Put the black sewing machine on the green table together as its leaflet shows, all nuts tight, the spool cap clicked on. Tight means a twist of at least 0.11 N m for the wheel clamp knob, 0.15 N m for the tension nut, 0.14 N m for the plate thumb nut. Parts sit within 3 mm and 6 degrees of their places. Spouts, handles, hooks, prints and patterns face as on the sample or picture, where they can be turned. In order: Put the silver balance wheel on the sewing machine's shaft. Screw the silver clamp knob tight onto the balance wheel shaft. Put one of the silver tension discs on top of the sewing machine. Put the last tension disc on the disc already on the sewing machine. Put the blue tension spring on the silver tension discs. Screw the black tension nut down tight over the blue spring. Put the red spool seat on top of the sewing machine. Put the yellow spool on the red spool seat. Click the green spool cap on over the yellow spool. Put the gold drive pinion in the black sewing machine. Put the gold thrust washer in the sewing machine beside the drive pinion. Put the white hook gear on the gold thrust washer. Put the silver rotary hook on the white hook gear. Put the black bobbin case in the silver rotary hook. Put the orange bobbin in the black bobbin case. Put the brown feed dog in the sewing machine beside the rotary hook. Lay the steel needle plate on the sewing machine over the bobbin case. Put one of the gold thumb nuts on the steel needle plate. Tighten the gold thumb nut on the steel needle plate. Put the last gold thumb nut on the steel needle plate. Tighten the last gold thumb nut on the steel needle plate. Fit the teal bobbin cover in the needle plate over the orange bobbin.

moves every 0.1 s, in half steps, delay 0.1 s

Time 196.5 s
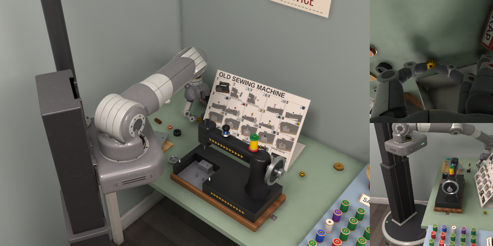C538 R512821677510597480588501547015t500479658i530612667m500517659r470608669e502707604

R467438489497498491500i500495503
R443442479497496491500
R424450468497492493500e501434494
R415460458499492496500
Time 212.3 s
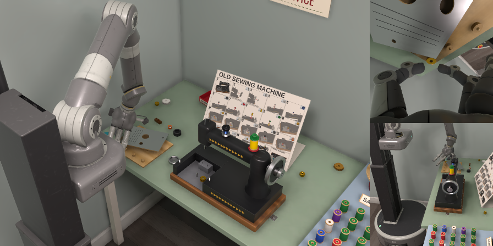C538 R422818636464593501498500400028t500473657i530624657m500525660r470624657e448661601

R502514500
R500508498
hold
hold
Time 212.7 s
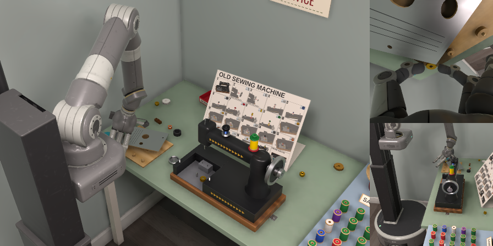C538 R422821636464593501498500400028t500473657i530624657m500525660r470624657e448664602

hold
Rt500505500m500496500
R500500500t500506500
Rm500496500
Rt500504500m500496500
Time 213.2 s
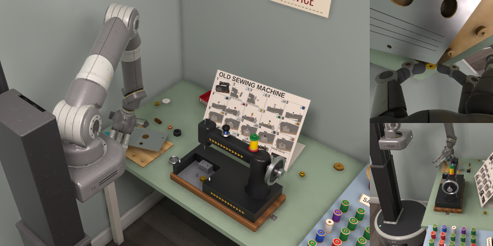C538 R422821636464593501498500400023t500476657i530624657m500522660r470624657e448664602

Rm500496500
Rt500498500m500499500
Rt500500499i500497503m500497499r500497502
Ri500495505m500497498r500494505
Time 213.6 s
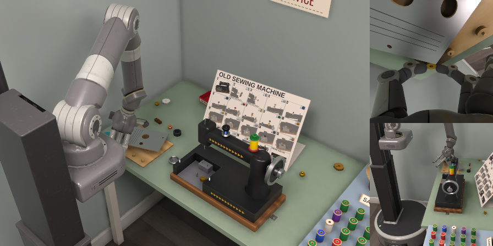C538 R422821636464593501498500400019t500478658i530624657m500520660r470624657e448664602

Rt500502499i500493506m500496499r500493506
Ri500492506r500492506
Ri500492506r500492506
Ri500492506
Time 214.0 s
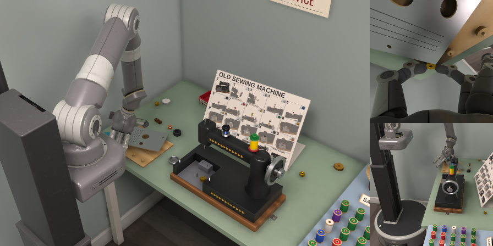C538 R422821636464593501498500400018t500477658i530617663m500519660r470617664e448664602

Ri500492505r500495504
R500498500r500496503
R500482500i500496502r500498501
R502464498500502502500t500503499i500498501r500502499
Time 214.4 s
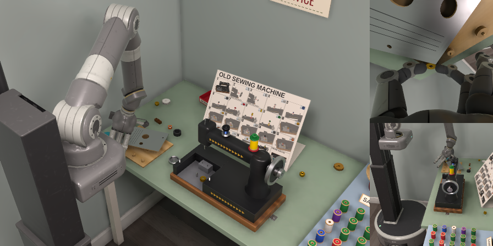C538 R422821636464593501498500400018t500477658i530607670m500519660r470610669e448663602

R512460488500512500500m500496498r500501499
R528466474500522500500
R543472460502528500500e563466457
R555476448502532500500r500498501
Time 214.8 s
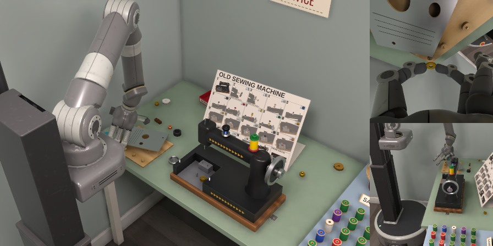C538 R425813633465593504489500401018t500478658i530606670m500519660r470610669e451656597

R562478441502534502500
R564480439502534502500r500497501
R562482441502532500500
R559484445502532500500
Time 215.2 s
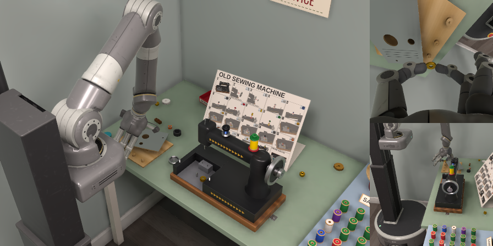C538 R439808621467593515463502407018t500478658i530606670m500519660r470607670e471649583

R557484446500530500500r500499501
R555484448500528500500
R552486450502528500500
R552486450502528500500
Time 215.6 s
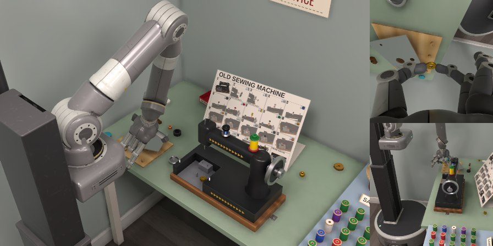C538 R451805609472593523443503418018t500478658i530606670m500519660r470606671e489648563

R555484448502528500500
R557484446502530500500
R562484443502532498500
R564486439502534498500
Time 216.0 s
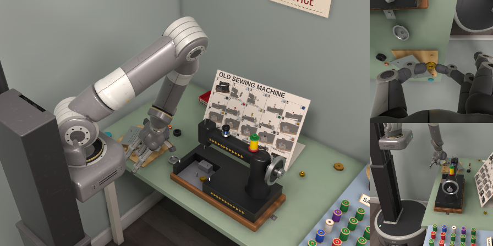C538 R464801598478593530426504433018t500478658i530606670m500519660r470605671e502649538

R566488440500534500500
R570494442500534500500
R573504447500536498500
R574516455502534498500
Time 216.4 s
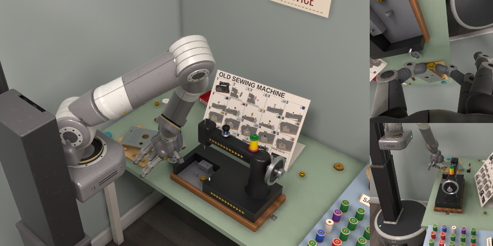C538 R479799584487593536411505455018t500478658i530606670m500519660r470605671e505649513

R575528463500532500500
R570532479498528500500
R562528493498524500500
R552524502498518500500
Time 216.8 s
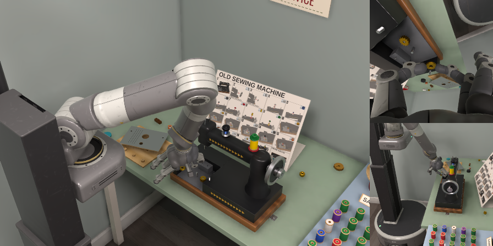C538 R496804576497593538403505478018t500478658i530606670m500519660r470605671e507656498

R543518507498512500500
R533514509498510500500
R523510508
R514504502500504500500
